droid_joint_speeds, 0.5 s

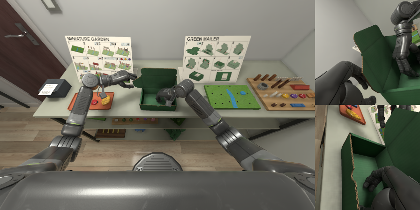R joints 33 19 -40 99 41 -74 -9, 462 -35 817, 0 -1 -100, 61 79 -1, 37, tips 14 20 124, 24 72 125, 6 71 125, -10 42 59, -21 41 54. L joints 27 28 -12 91 88 -61 -54, 530 143 918, 28 -51 -81, -39 71 -58, 20, tips 15 -29 124, 23 -63 125, 6 -65 125, -10 -40 66, -22 -39 60. Torso joints 304. Base. Head 0 55. Camera 77 2 1382, 55 0 -84, 0 -100 0

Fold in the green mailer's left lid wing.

[0.00, 0.00, 0.00, 0.00, 0.00, 0.00, 0.00, 0.72, 0.000, -0.003, 0.000, 0.000, 0.000, 0.000, 0.000, 0.000, 0.000, -0.002, -0.001, -0.002, -0.001, -0.001, -0.002, -0.50, -0.28, 0.01, 0.45, -0.43, 0.77, 0.18, 0.78, 0.000, 0.000, 0.000, 0.000, -0.002, -0.001, 0.000, 0.000, 0.000, 0.000, 0.000, 0.000, 0.000, 0.000, 0.000, 0.000, 0.000, 0.000, 0.000, 0.00, 0.00]
